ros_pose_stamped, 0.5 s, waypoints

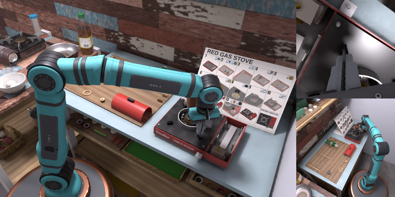R 526 -468 91, 2 3 -100, -82 57 0, 3. Camera -112 -799 830, 55 54 -64, 70 -71 0
pose: {position: {x: 0.5260, y: -0.4680, z: 0.0906}, orientation: {x: -0.463, y: 0.886, z: 0.010, w: 0.015}}
gripper: {position: 0.0030}

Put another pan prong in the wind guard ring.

pose: {position: {x: 0.5263, y: -0.4682, z: 0.0900}, orientation: {x: -0.463, y: 0.886, z: 0.006, w: 0.016}}
gripper: {position: 0.0180}
